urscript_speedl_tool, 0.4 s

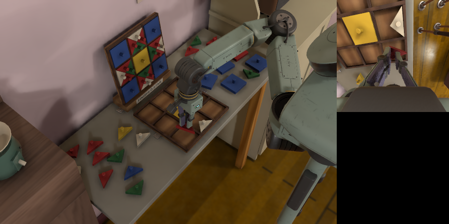R 53 1050 815, 0 100 0, 65 0 -76, 10. Base. Camera 1133, -1 77 63, 100 1 0

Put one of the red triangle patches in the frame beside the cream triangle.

speedl(in_tool([0.093, -0.008, 0.044, 0.01, 0.00, 0.43]), a=5)
rq_move(255)
set_base([0.000, 0.000, 0.000])
